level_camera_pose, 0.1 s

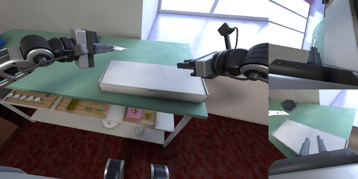R 188 266 344, -40 58 71, 87 0 49, 26. L -91 222 382, 74 30 61, -13 94 -32, 0. Base. Camera 405, 0 77 63, 100 0 0
R547567336460558571587500549026 L477556346574530561487594468000 B500500500

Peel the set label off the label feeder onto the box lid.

R547566336460557572587500549026 L477555345574530561488594468000 B465498557
